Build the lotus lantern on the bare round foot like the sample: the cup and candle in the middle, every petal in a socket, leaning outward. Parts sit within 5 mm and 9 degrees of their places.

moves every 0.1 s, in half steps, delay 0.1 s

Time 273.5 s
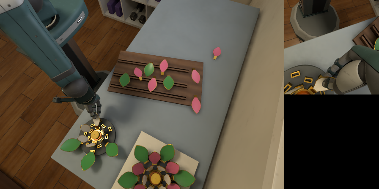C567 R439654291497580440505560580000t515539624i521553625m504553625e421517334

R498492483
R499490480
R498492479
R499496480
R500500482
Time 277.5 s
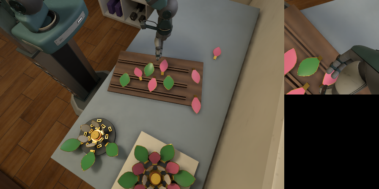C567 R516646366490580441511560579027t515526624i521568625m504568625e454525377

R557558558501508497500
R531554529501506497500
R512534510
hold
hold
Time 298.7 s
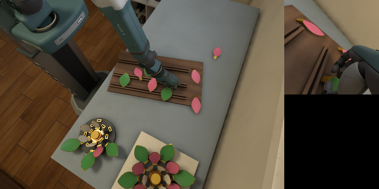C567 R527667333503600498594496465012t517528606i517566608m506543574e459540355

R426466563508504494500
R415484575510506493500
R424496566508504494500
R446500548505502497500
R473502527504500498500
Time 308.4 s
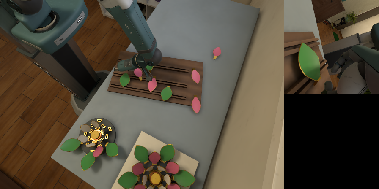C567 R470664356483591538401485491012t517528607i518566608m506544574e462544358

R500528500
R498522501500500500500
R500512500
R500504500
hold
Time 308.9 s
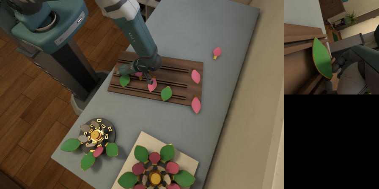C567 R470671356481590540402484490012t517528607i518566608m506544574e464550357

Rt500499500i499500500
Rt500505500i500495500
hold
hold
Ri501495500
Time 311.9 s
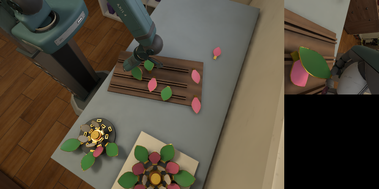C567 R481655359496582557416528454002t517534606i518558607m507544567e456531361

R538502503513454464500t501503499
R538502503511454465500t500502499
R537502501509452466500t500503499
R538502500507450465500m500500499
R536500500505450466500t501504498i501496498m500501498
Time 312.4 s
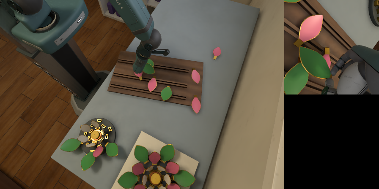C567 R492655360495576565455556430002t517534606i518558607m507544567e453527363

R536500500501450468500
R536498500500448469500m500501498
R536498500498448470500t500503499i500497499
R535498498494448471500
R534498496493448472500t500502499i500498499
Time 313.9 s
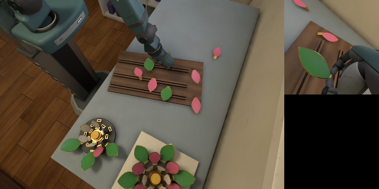C567 R520655355488598515591517461002t518534606i519558607m507545564e452524367

R532522492467458479500
R525544492474468484500
R515562494483480489500
R508562498490490494500t500505498i500495498
R503552501i501495498
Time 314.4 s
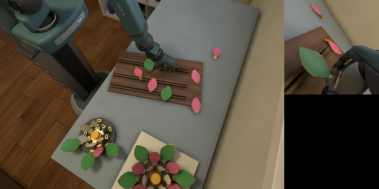C567 R527665352502600490599497488002t518534606i519557607m507545563e458533366

R500540500t500504499i500497499
R498530501t500502499i500498499
R498516501t500501500i500499500
R498508501t500499500i500501500
Rt500497500i499503500
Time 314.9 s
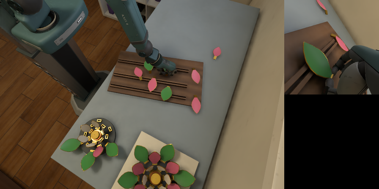C567 R527673352503599490599496489002t517534606i518558608m507545563e462540365

R500502500t500494500i499505500
Rt500493501i499507500m500499505
Rt500497500m500498507
Ri500503500m500498508
Rt500502500m500500506
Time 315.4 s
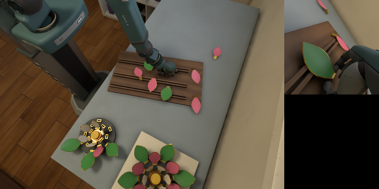C567 R527673352502599490599496489012t517527607i517565608m507543568e462541365

Rt500501500m499501504
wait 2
Rm500500501
hold
R500492500t500499500i500501500
R500476500
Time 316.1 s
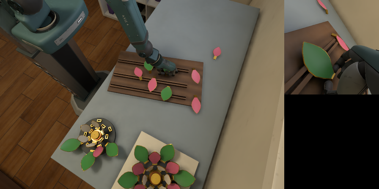C567 R527673352502599490599496489011t517529607i518565608m506544574e462541365

R500456500
R500440500
R500440500
R500448500
R500466500
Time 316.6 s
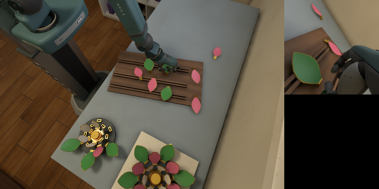C567 R527662352503599490599496489012t517528607i518566608m506544574e457532366

R500484500
hold
hold
hold
Rt500497504i499504506m500500504
Rt501487514i499516515m499501521
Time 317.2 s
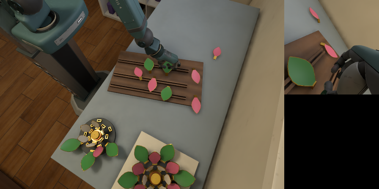C567 R527657352502599490599496489012t517528607i518566608m506544574e455528367

Rt502476518i501530517m498522542
Rt500466512i503533509m498555545
Rt498472504i505522502m499555531
Rt497483499i503510499m500542511
Rm500520500
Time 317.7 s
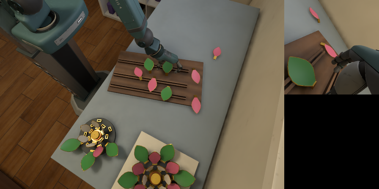C567 R527657352502599490599496489092t517492624i520604625m504593626e455528367

Rm500509499
Rt499499500i500501500
hold
hold
R501480511495490507500t500505501i500493501m500494500
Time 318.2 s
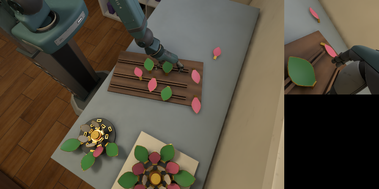C567 R527657352502599490599496489096t515488623i521605624m504606625e455528367

R503464523490476516500t500513501i500485501m500488500
R505468540481454528500t500513501i500486501m500488500
R505484554475434540500t500512501i500489500m500488500
R506494560474422545500i500489500m500488500
R506498560475418544500t500504498i500489500m500488500
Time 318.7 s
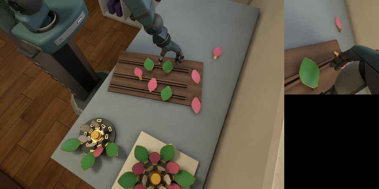C567 R527651360487595472594521525072t515503626i521589626m504591625e454525372

R509500556480416544500t500507499i500489500m500488500
R509502552483414545500t500510500i500488500m500488500
R510508546488414542500t500511500i500489500m500488500
R510514542492422538500t500511500i500494500m500493500
R508528529497442529500t500510500i500496500m500495500
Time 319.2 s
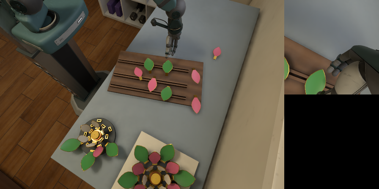C567 R529652373486582444537557574043t515514625i521571626m504573625e461534380

R506536517499466516500t500506500m500499500
R502526508499484507500t500502499i500495499m500497499
Rt500504500i500499500m500498500
Rt500503500i500498500
Rt500506499i500497499m500499500
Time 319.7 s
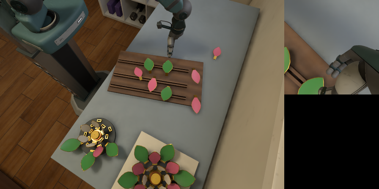C567 R530657376490580441513560579030t515522624i521567625m504569625e466543384

R501504497t500501500i501500500
R497518495500500500500t500501500i500502500
R495534491500498500500
R494542488500496500500i500502500
R494540485
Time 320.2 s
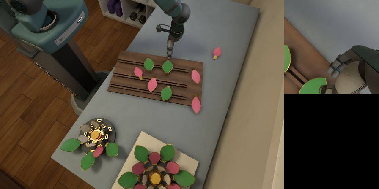C567 R530662375491580440512560579028t515525624i521568625m504568625e467545383

R493524479
R495510473
R496500471
R495494473
R495490478
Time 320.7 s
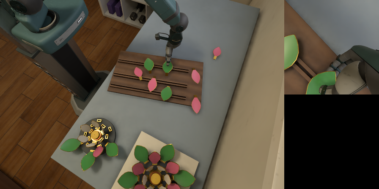C567 R529666369491580440511560579028t515525624i521568625m504568625e468548380

R496486479
R498480483
R499474489
R498472492
R497474490t500505500i500496500m500496500
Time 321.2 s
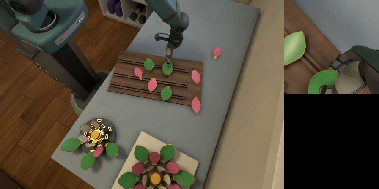C567 R528661364491580440512560579028t515525624i521568625m504568625e466545377

R499486494
R501498502i500496500m500496500
R501504506t500504500i500495500m500496500
R501504506t500503500m500496500
R501506506t500503500i500495500m500496500
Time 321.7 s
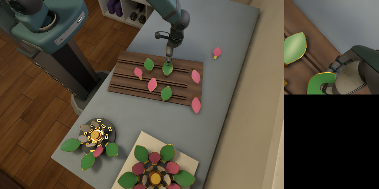C567 R528659364491580440511560579017t516531624i521563625m504563625e465543377

R501506506t499504500i500495500m500495500
R501504506t499504500i500495500m500496500
R500502504t500504500i500495500m500495500
R499502503t500504500i500495500m500495500
Rt500504500i500495500m500495500
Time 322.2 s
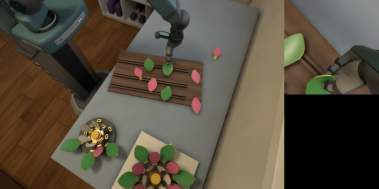C567 R528660365491580440511560579005t515536624i521556626m504556625e466544378

Rt500504500i500495500m500495500
R500498500t500503499i500498499m500500499
R500494500t501507497i499496497m500500498
R500490500t501509496i499496497m500500498
R500482500t501509497i499494498m500497499
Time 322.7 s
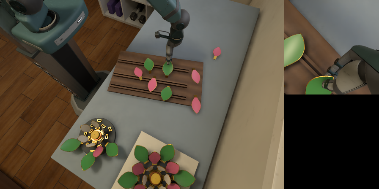C567 R528660366491580440511560579001t515538624i521553625m504555625e466543378

R500476500
R500468500t501507498
R500464500
R500474500
hold
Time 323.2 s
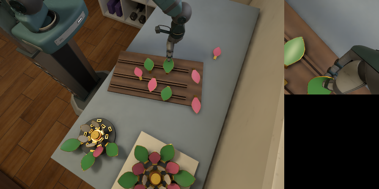C567 R528652366491580440511560579000t515538624i521552625m504553625e464539378

hold
hold
R495472494
R490442485500504500500
R471422461500512500500
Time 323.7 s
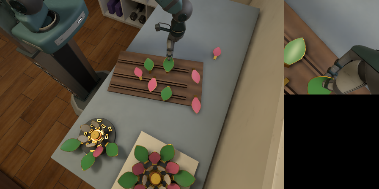C567 R528648365491580440512560579000t515538624i521552625m504553625e462537378

R453418434500520500500
R437432409500530500500
R426450396501536502500
R422468392501538502500
R420480388500540500500
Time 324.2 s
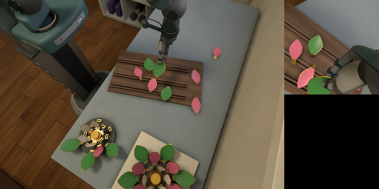C567 R513631344478580444530560574000t515538624i521552625m504553625e450522369

R419490386500542500500
R421496386501542502500
R421502386501542502500
R421506386500542500500
R423508389500542500500
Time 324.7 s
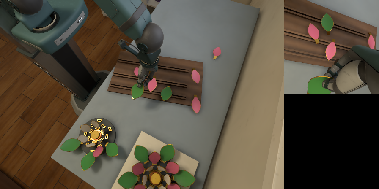C567 R491630314458580457555560557000t515538624i521552625m504553625e440517355

R428512395500540500500
R438520406500534500500
R446526417500530500500
R457536434500524500500
R469544453500518500500
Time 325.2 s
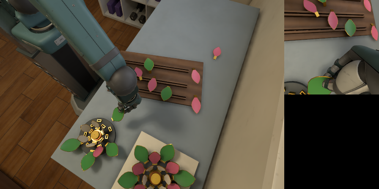C567 R474634290446580473571560537000t515538624i521552625m504553625e433520340

R482548473
R491546491
R492538497
R489528497
R489522497
